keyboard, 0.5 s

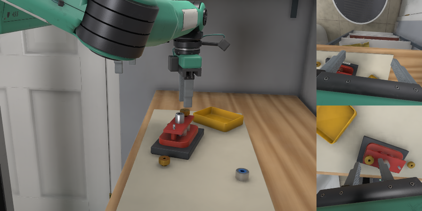R 73 268 864, 0 100 0, 16 0 -99, 42. L -89 201 974, 0 100 0, 23 0 97, 110. Camera 382, 0 31 95, 100 -1 0

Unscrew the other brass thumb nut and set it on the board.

R> f13
